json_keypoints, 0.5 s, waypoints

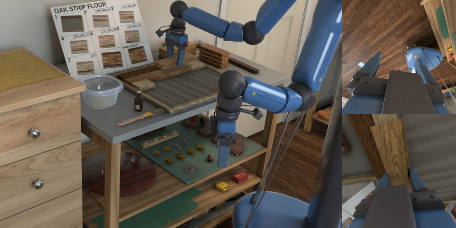R 563 -312 876, 0 0 -100, -71 70 -1, 56. L 381 457 888, 0 0 -100, 0 -100 0, 94. Base. Camera 500 1690 1626, 3 -89 -45, -100 -7 7
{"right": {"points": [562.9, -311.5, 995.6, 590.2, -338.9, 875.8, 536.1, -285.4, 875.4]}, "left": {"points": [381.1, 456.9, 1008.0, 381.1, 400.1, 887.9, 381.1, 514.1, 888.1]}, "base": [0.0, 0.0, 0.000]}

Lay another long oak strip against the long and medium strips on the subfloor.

{"right": {"points": [561.5, -218.4, 977.2, 585.4, -241.8, 857.4, 538.3, -195.3, 857.1]}, "left": {"points": [380.9, 456.8, 1008.1, 381.0, 399.9, 888.0, 381.0, 513.9, 888.2]}}
